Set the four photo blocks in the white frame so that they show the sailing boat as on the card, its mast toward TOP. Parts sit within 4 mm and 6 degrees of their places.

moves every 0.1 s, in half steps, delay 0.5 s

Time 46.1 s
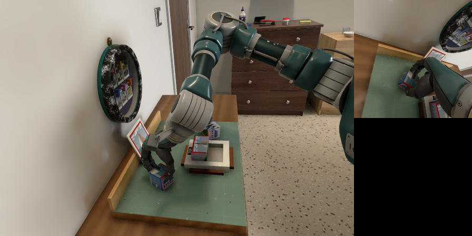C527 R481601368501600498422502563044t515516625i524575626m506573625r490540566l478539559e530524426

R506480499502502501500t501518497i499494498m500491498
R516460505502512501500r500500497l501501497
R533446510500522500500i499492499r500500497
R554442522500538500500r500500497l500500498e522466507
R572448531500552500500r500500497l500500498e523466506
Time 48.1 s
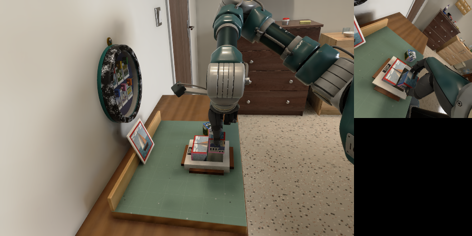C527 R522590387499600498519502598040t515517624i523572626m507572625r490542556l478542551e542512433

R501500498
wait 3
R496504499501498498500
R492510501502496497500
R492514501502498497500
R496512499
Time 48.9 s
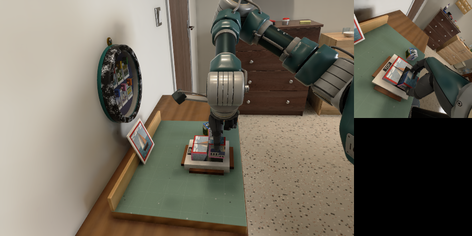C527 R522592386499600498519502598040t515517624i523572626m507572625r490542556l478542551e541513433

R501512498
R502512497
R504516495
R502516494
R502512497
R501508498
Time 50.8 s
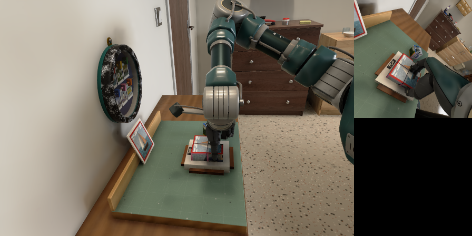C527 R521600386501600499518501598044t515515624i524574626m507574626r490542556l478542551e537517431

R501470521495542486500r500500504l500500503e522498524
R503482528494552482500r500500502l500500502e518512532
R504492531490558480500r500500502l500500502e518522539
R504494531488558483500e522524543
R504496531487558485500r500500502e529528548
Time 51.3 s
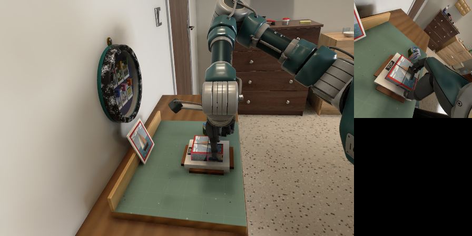C527 R521595387503600499523501597065t515506624i524587626m507586626r490541562l479540556e539515433

R505496532484558485500e535530550
R508498532483558486500
R508498532483558489500
R508500532482558491500
R508500532481558492500e560560562
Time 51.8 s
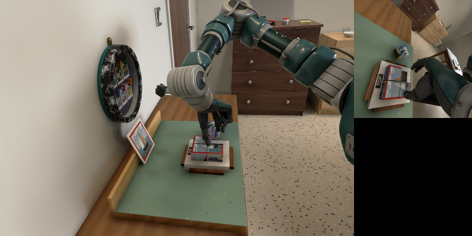C527 R521591394515598486565501576066t515506624i524587626m507587626r490541565l478539559e545520442

R511502531478558496500e569568561
R511502531477556497500e579574559
R512502530477556500500e585572551
R512502530479558501500e592574544
R513502528479558504500e599574536
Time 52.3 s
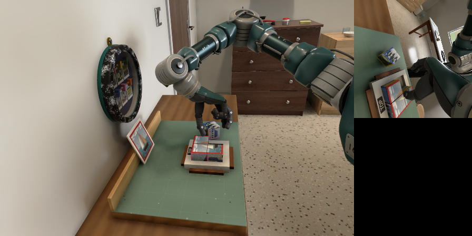C527 R522590402512592463595501532066t515506624i524587626m507587626r490541566l478540559e558531457

R513502528479558507500
R512504527480556510500
R513504525480556512500
R513504525482556514500
R514504524483558515500
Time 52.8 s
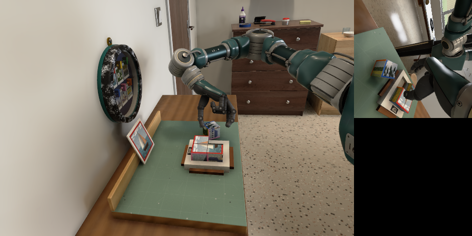C527 R524590410488583445598501480066t515506624i524587626m507587626r490541566l478540559e581549469

R514506524485558516500
R513508523485556519500
R512508520488552519500
R511508516489548517500
R507506511493536512500e561542461
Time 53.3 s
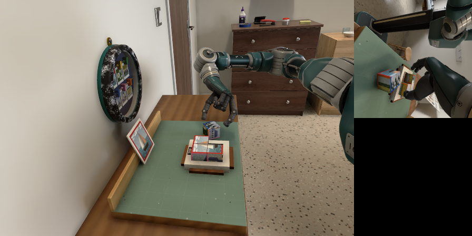C527 R525591417452570447576502435066t515506624i524587626m507587626r490541566l478540559e608570470

R504506508497522508500
R500504503499510504500
hold
hold
hold
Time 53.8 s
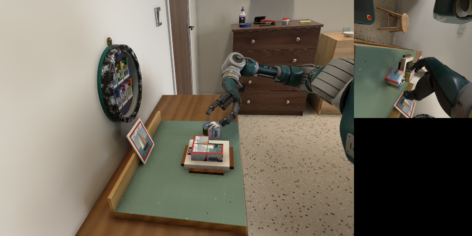C527 R527592423422555469537501407066t515506624i524587626m507587626r490541566l478540559e631584459

hold
hold
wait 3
R498500496
hold
hold
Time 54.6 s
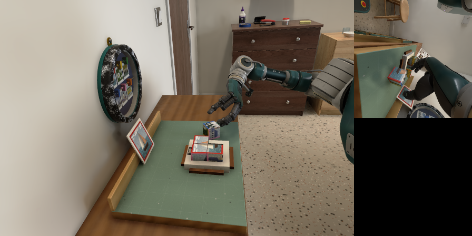C527 R527593424419552474531501405066t515506624i524587626m507587626r490541566l478540559e633586458

hold
R499510494498500499500t500505500i500497500m500495500
R499522492497498498500
R499536494t500505500i500497500m500495500
R500542497t500505500i500497500m500495500e506512492
R501534498i500496500m500494500
R500520497t500504500i500496500m500494500
Rt500504500i500496500m500494500
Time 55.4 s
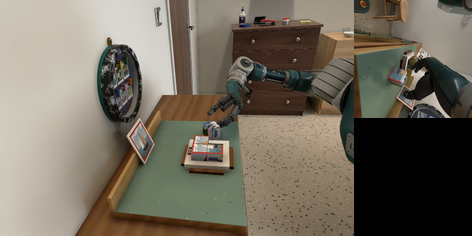C527 R527595423419553473531500405060t515509624i524585626m507583626r490541566l478540559e633586458

Rt500504500i500495500m500494500
R501500498t500504500i500495500m500494500
Rt500499500i500494500m500499500
Ri500494500m500500499
Ri500493500
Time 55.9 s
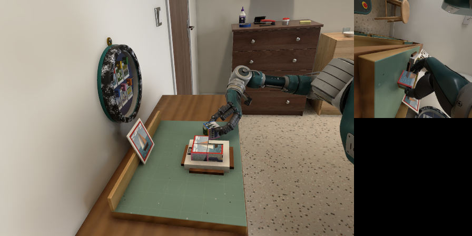C527 R527602423420553473532500405047t515515624i524580626m507575626r490541566l478540559e634588457

R498492499t500502499i500498499m500498499
R498482499501502496500t501509499i500497499m500495499r500500499
R495470496508504481500t501515498i499496498m499493498r500500497l500500497
R489466494514506463500t501517498i499493499m499493498l501500497e451440543
R486470492517508450500r500500497e431428550
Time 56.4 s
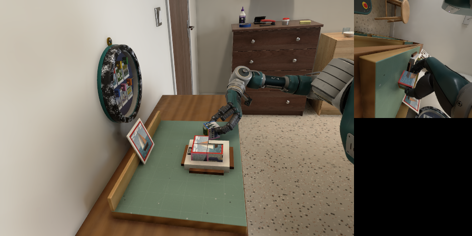C527 R527602423420553473532500405044t515514624i524573626m507573626r490541566l478540559e634588457

R483478492516510444500m500492498r500500497l501501498e416428546
R483484492516512444500i499492498l501500498e409428538
R482486494516512444500t500515498r500500497l500500498e404436529
R483490492514510443500r500500497l500500498e403444521
R482492494513510441500
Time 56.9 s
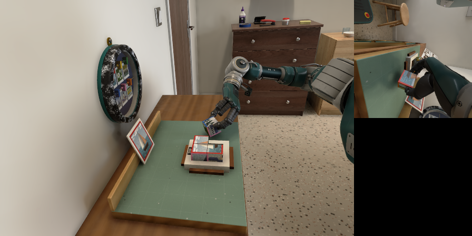C527 R526597423433572480528500404040t515517624i524572626m506572625r490540563l479540557e626577464

R482496494513510441500m500493498r500501497l500501498
R482498494511510443500
R484500495511510443500
R484504495510510442500r499501499l500501499
R484508495507510442500
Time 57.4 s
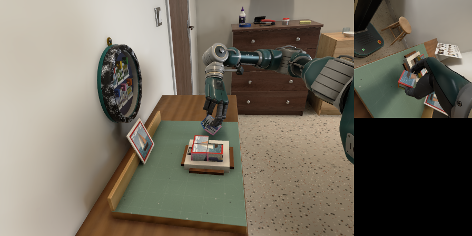C527 R523595422477597495520500402040t515516624i524571625m506571625r490540559l479540553e601560471

R484512495507510445500
R488520496506508454500i500494499r500501499
R492526497503506467500
R498522499502504484500
R501514498502502494500
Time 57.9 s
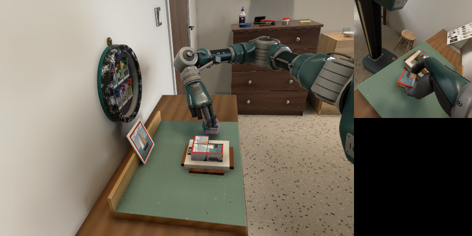C527 R520596422529596503511500401040t515516624i524571625m506571625r490542557l478542552e576551468

hold
hold
hold
hold
hold
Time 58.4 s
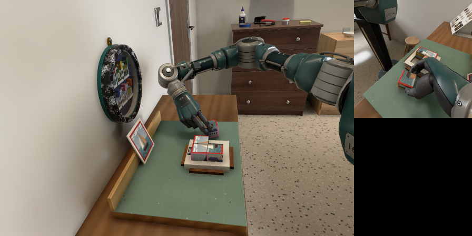C527 R518601422553585504506501400040t515516624i524571625m506571625r490543556l478542551e565550464

R504498498
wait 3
Rt501508499i499497499m500496499
Rt501500500i500499500m500499500
R501500498t500499500i500501500m500501500
Rt500499500i500502500m500502500
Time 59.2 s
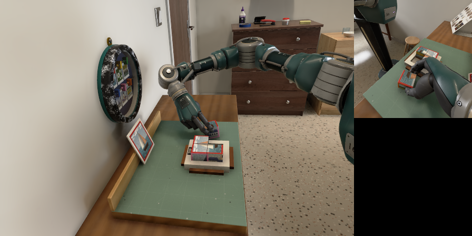C527 R519601421553585504506501400040t515516624i524571625m506571625r490543556l478542551e565550464

Rt500499500i500503500m500503500
R504498498t500498500i500503500m500503500
R504490498t500493500i500509500m500510500r500499502l500498502
R504478498499500502500t500492500i500512500m500512500r500498506l500499503
R506464499499500512500t500495500l501498506
R510458500498500526500
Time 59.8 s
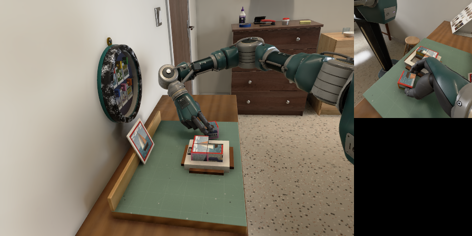C527 R519601421553585504506501400045t515514625i524574625m507574625r490543556l478542551e565550464

R518466504498500542500r500500502l500500503
R520482503497500553500r500500502l500500502
R522494502495500555500r500500502l500500502
R519498502496500550500r500500502
R514502501497500536500r500500502
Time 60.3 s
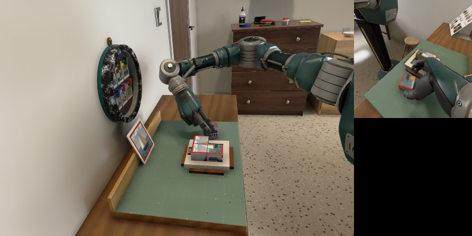C527 R519595421546589503506500400065t515507625i524586625m507586625r490541562l479539557e570550466

R508504499498500522500
R504502498500500510500
hold
hold
hold
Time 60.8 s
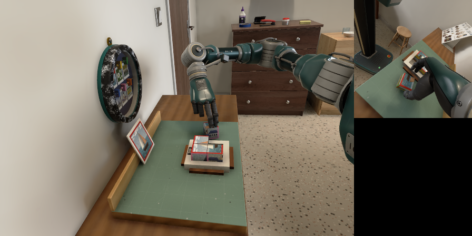C527 R522593422505600500506500400065t515506625i524587625m507586625r490540565l478539559e590555471

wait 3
R502506497500494500500t500504500i500495500m500495500
R504514495497490500500
R504520495497492500500t500504500i500495500m500495500
R502522497500496500500t500504500i500495500m500495500
R503518500t500504500i500495500m500495500
R501512498t500504500i500495500m500495500
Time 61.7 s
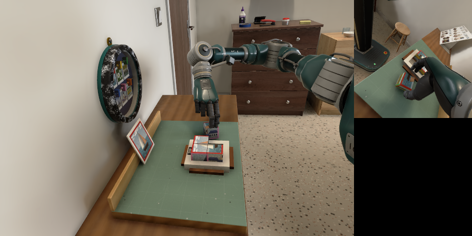C527 R522594422500600500506500400065t515507625i524587625m507586625r490540566l478539559e592556471

Rt500504500i500495500m500495500
Rt500504500i500495500m500495500
Rt500504500i500495500m500495500
Rt500500499i500495500m500495500
Rt500504499i499499499m500498499
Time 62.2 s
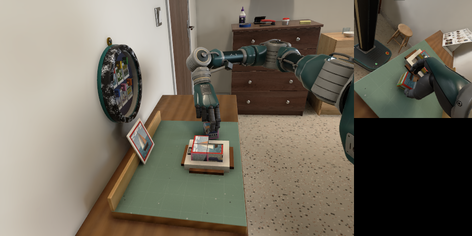C527 R522599422501600500511500401050t515513625i524578625m507578625r490540566l478539559e592556471

Rt500511498i499497499m500497498r500500498l501500498
R504492498t501517498i499496499m499496498r500500497
R502482497i499494499m499494498l501500497
R503464490500502500500t501515498i499492499m500492498r500500497
R503448480500506500500t501514498m500492498r500500497l500500498
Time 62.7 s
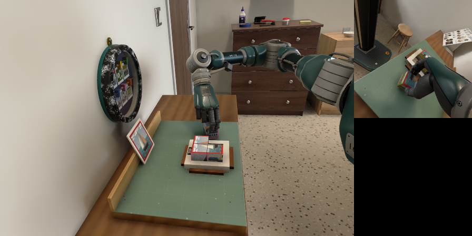C527 R522599422501600500511500401043t515514624i524572626m507572626r490540566l478539559e592556471

R506436457500514500500l500500498
R507434432500524500500r500500497l500501498
R509446411500532500500
R511466405500534500500r500501497l500501498
R510500422499526502500
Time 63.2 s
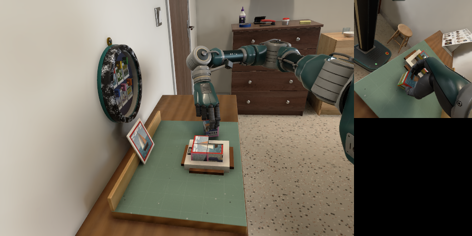C527 R522594421501600499510499401040t515517624i523573625m506573625r490540562l479540556e591555471

R508530448499518502500
R505542474500510500500r500501498l500501498
R503536490
R501522498
R503514500i500493499r499502499
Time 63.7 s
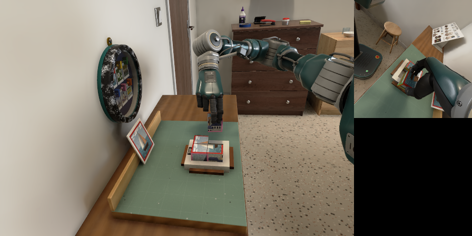C527 R524582402501600499487500401040t515517624i523572625m506572625r490541558l478541553e588553471

hold
hold
hold
hold
hold
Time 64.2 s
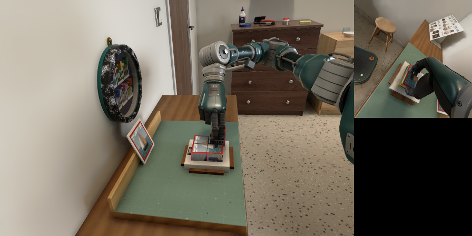C527 R525590397501600499481500402040t515517624i523572625m506572625r490542556l478542551e589554471

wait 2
R492504494498500496500
R486510489499500492500
R487514490
R495510494
R500508497
R502506497
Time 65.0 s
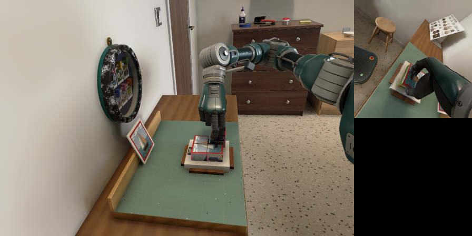C527 R524591397501600499481499402040t515517624i524572626m506572625r490543555l478542551e588554471

R502504497
hold
R501500498
hold
Rt500511499i499494499m500495499
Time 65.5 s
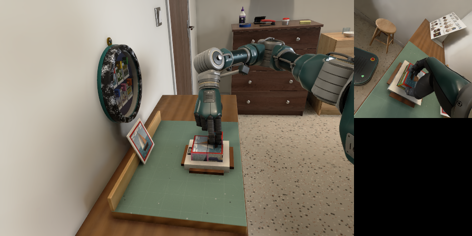C527 R522594396504600499481500402040t515517624i524572626m506572625r490543555l478542551e585553470

Rt500504500i500498500m500498500
R503500500t500499500i500501500m500501500
Rt500499500i500501500m500501500
Rt500498500i500502500m500502500
R502500497t500498500i500503500m500502500
R502498497t500495500i500507500m500507500r500498502l500499502
R502490497t500491500i500512500m500512500r500499504l500499503
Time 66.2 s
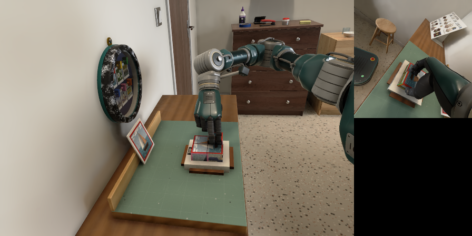C527 R522594396504600499481500402042t515516625i524573626m506573626r490543555l478542551e585553470

R501478498t500487500i500515500m500515500r500498507l501498506
R501458498t500491500l501499504
R504438498l500500503
R516416495r500500502l500500502
R528400494r500500502
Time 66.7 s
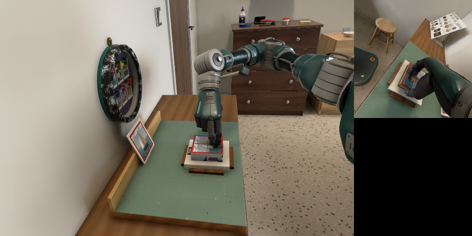C527 R522594396504600499481500402049t515513625i524577626m506577626r490543556l478542551e585554470

R540402491r500500502
R546414490r500500502l501500501
R541442489
R532466492r500499501
R516486495l500499501
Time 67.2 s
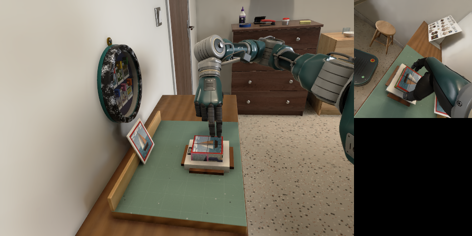C527 R524579396504600499481500402075t515501625i524592626m507591626r490541563l478540558e584551470

hold
hold
hold
hold
hold
